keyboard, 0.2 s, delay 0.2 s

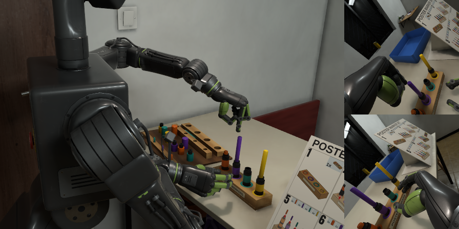R 162 560 960, 76 28 58, 61 1 -79, 32, tips 15 23 124, 23 70 126, 6 71 126, -10 40 66, -21 39 60. L 214 442 1044, 23 97 -13, -94 25 22, 0, tips 21 -43 80, 18 -44 123, 6 -44 74, -10 -40 66, -23 -38 60. Base. Camera 1405, 1 36 93, 100 -2 0

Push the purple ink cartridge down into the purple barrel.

-
